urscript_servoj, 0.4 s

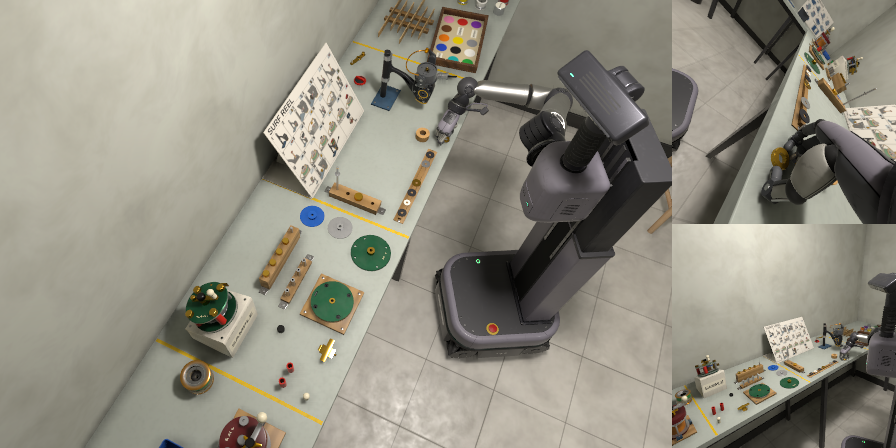R joints 123 135 55 117 -82 -73 -63, 264 -379 -3, 0 0 -100, 69 72 0, 15, tips 14 20 90, 14 58 91, 5 37 63, -8 33 56. Torso joints 697. Base. Camera 725 806 1515, -3 -50 -87, -100 6 0
servoj([2.1394, 2.3609, 0.9661, 2.0395, -1.4331, -1.2656, -1.0968])
rq_move(209)
set_thumb([0.014, 0.020, 0.090])
set_index([0.014, 0.058, 0.091])
set_middle([0.005, 0.037, 0.063])
set_ring([-0.008, 0.033, 0.056])
set_torso([0.697])
set_base([0.000, 0.000, 0.0000])

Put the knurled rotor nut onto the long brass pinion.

servoj([2.1396, 2.3597, 0.9607, 2.0338, -1.4355, -1.2645, -1.1010])
rq_move(227)
set_thumb([0.014, 0.025, 0.089])
set_index([0.015, 0.052, 0.089])
set_middle([0.005, 0.037, 0.061])
set_ring([-0.008, 0.033, 0.054])
